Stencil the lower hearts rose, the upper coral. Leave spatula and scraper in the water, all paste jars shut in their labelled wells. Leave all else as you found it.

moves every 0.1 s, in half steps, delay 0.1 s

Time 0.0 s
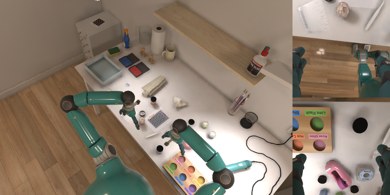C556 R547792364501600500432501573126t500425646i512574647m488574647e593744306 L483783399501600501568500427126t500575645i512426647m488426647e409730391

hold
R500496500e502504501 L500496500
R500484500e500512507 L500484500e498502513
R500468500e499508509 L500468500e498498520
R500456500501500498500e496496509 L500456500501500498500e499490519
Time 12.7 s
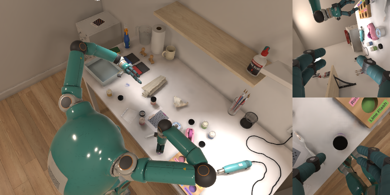C556 R529795366500600500482500402057t500462645i512536646m488536646e564716302 L495762460564501423526594522057t500538646i512464647m488464647e408714476

hold
R502526501
R504552505
R504562505
R504562505
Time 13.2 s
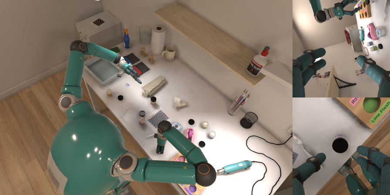C556 R529799366500600500483500402057t500462645i512536646m488536646e565719304 L495762460564501423526594522057t500538646i512464647m488464647e408714476

R502556501
R500546500
R500526500e504508512
hold
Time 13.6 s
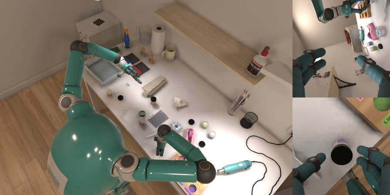C556 R530812367500600500483500402057t500462645i512536646m488536646e567726308 L495762460564501423526594522057t500538646i512464647m488464647e408714476

hold
hold
Rt500504500i500496500m500496500
Rt500505500i500495500m500495500
Rt500505500i500495500m500495500
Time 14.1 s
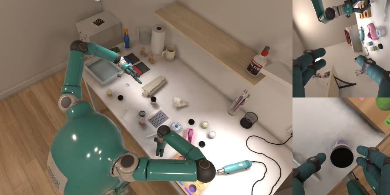C556 R530814367500600500483500402054t500464645i512535646m488535646e567725308 L495762460564501423526594522057t500538646i512464647m488464647e408714476

Rt500505500i500495500m500495500
Rt500505500i500495500m500495500
Rt500505500i500495500m500495500
Rt500505500i500495500m500495500
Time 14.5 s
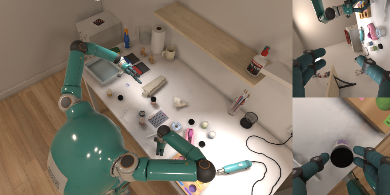C556 R530813367500600500483500402043t500469645i512530646m488530646e567725308 L495762460564501423526594522057t500538646i512464647m488464647e408714476

Rt500505500i500495500m500495500
Rt500499500i500495500m500501500
Rt500501500i500499500m500499500
Rt500514496i500491498m500490498
Rt500526490i500483494m500481494
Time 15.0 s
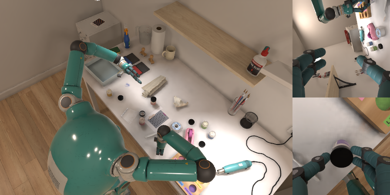C556 R530813367500600500483500402038t500471646i512525647m488527647e567725308 L495762460564501423526594522057t500538646i512464647m488464647e408714476

R500496500
R500476500t500524491i500481494m500480494
R500448500
R502418494i500480493m500479493
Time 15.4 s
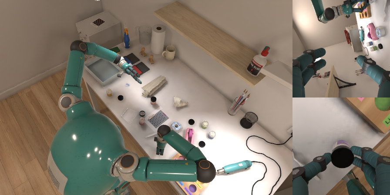C556 R530811367500600500483500402033t500475645i512524646m488526647e567724307 L495762460564501423526594522057t500538646i512464647m488464647e408714476

R509400487t500527489i500478492m500477492
R531416458t500530487i500475491m500474491
R553444430t500531485i500474490m500473490
R568472411
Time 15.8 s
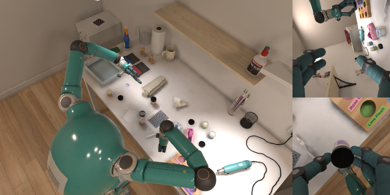C556 R532795364500600501483501402033t500475645i512524646m488526646e562717295 L495762461564500423526594522057t500538646i512464647m488464647e408714476

R573492407
R575500406t500531486
R576500404
R576500404e432518422
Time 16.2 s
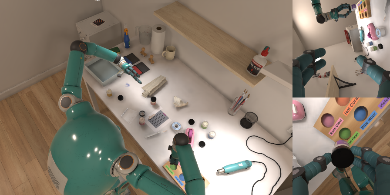C556 R546789345499600501483501402032t500476645i512524646m488526646e549719268 L495762460564501423526594522057t500538646i512464647m488464647e408714476

R575500406
R575500406
R572504406
R559524424
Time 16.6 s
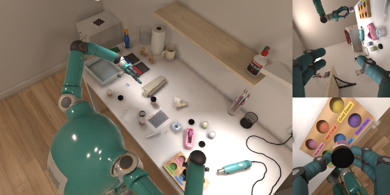C556 R565789322499600501482501402032t500476645i512524646m488526646e535723253 L495762460564501423526594522057t500538646i512464647m488464647e408714476

R542546446
R524554473e502504501
R508548491e506508502
R499528502e507502505
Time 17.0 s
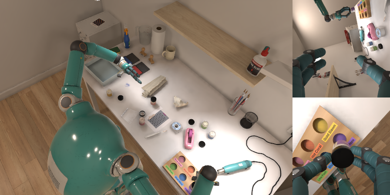C556 R575798310499600500482500402032t500476645i512524646m488526646e531723250 L495762460564501423526594522057t500538646i512464647m488464647e408714476

hold
hold
hold
R508508503499500509500
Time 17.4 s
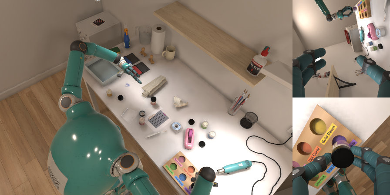C556 R575801310500600500483500402032t500476645i512524646m488526646e532723251 L495762460564501423526594522057t500538646i512464647m488464647e408714476

R514518507498500520500
R516522509499500523500
R513520506500500522500
R508518503
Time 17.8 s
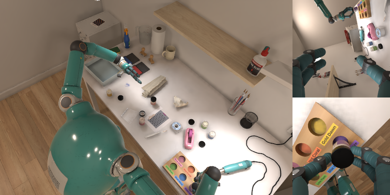C556 R577805311488599499483497402032t500476645i512524646m488526646e539723256 L495762460564501423526594522057t500538646i512464647m488464647e408714476

R503518499
R504512498500500500500
R508506498
R504504501498500492500
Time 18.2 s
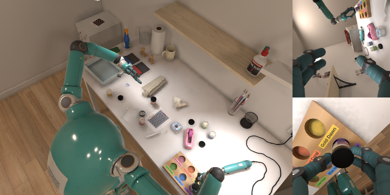C556 R578808311483598499483496402032t500476645i512524646m488526646e542723259 L495762460564501423526594522057t500538646i512464647m488464647e408714476

R494504501497500483500
R487506501495500479500
R486508503496500481500
R491512503499500487500
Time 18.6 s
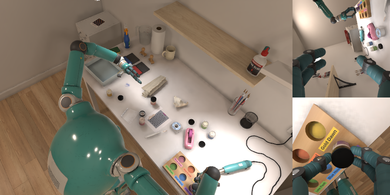C556 R578809311492600497483496402032t500476645i512524646m488526646e540723257 L495762460564501423526594522057t500538646i512464647m488464647e408714476

R494512501
R497512501
R498508499
R500504500
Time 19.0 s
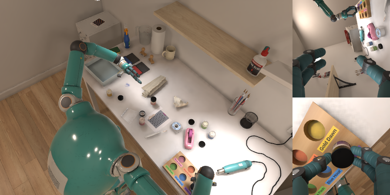C556 R576812312498600497482496402032t500476645i512524646m488526646e539723256 L495762460564501423526594522057t500538646i512464647m488464647e408714476

hold
hold
hold
Le485510504
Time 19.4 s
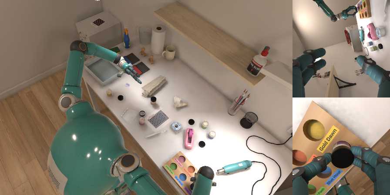C556 R576812312498600497482496402032t500476645i512524646m488526646e539723256 L495762460564501423526594522057t500538646i512464647m488464647e408714476

Le477522509
Le473524508
Le474528509
Le475524507
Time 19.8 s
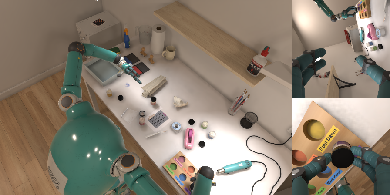C556 R576812312498600497482496402032t500476645i512524646m488526646e539723256 L495763460564500423526594522057t500538646i512464647m488464647e404718478

Le481524506
Le482520505
L500502500e482522505
Le485518504
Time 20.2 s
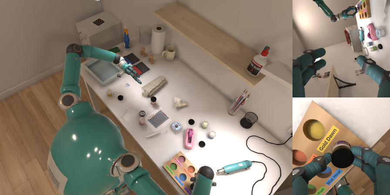C556 R576812312498600497482496402032t500476645i512524646m488526646e539723256 L495763460564500423526594522057t500538646i512464647m488464647e399723479

Le488518504
hold
L500500500
hold
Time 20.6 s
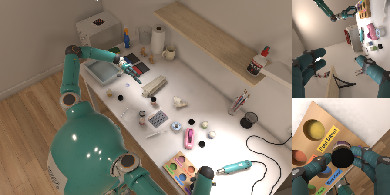C556 R576812312498600497482496402032t500476645i512524646m488526646e539723256 L495762460564500423526594522057t500538646i512464647m488464647e397726480

Rt500530487
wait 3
L499500502502500501500
L498498503
L497498505502498501500
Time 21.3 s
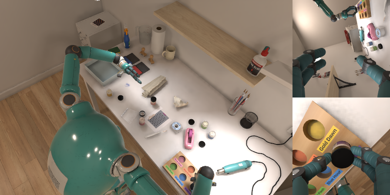C556 R576812312498600497482496402032t500476645i512524646m488526646e539723256 L495762461564501423526594522057t500538646i512464647m488464647e396726479

L497498505504498501500
L495496507504498501500e495490497
L493494510504498501500e493486495
L492494512506496502500e493484495
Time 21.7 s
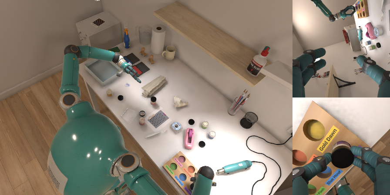C556 R576812312498600497482496402032t500476645i512524646m488526646e539723256 L494762462565503424525594525057t500538646i512464647m488464647e395725479

L491494513506496502500e489486495
L491492513506496502500e489486495
L490494515506496502500e489488495
L488492518506494502500e489486495
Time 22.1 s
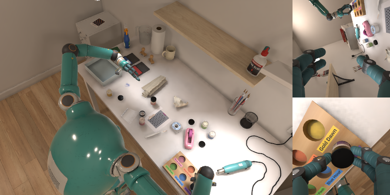C556 R576812312498600497482496402032t500476645i512524646m488526646e539723256 L492760465567507426523593530057t500538646i512464647m488464647e393721478

L485492519506494502500e483486493
L484490520507494500500e481486492
L483492522506494499500e483490493
L483490522506492499500e478492492
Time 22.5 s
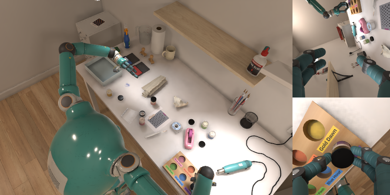C556 R576812312498600497482496402032t500476645i512524646m488526646e539722257 L489759469570511430521591536057t500538646i512464647m488464647e390718477

L483490522506492499500e477490491
L481490524506492499500e477492491
L480490525503490499500e474496492
L479492524503490499500e474498492
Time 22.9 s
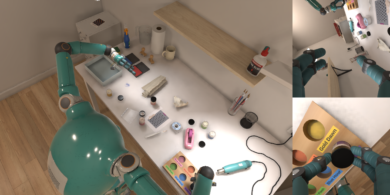C556 R576812312498600497482496402032t500476645i512524646m488526646e539722256 L485757474575514435519589541057t500538646i512464647m488464647e385717475

Ri500473489 L478494521502492497500e474502492
L481496521502492497500e476504493
L481496521499490497500e475508495
L482496519498492496500e475512495
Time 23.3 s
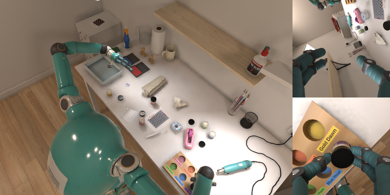C556 R576812312498600497482496402032t500476645i512524646m488526646e539723256 L480755480579513440518588543057t500538646i512464647m488464647e379717473

L484502516498492496500e481516496
L488504514498492496500e482516498
L490502510496494495500e484516499
L493506507495496494500e486520503
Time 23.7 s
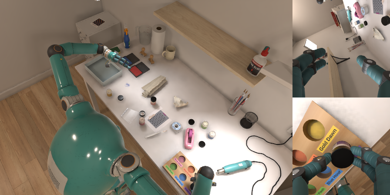C556 R576812312498600497482496402032t500476645i512524646m488526646e539723256 L477755484583510446517588543057t500538646i512464647m488464647e374720473

L497508505495496494500e489524502
L502510504493496495500e489524505
L506510499493498495500e495522507
L509510494492500494500e500526510
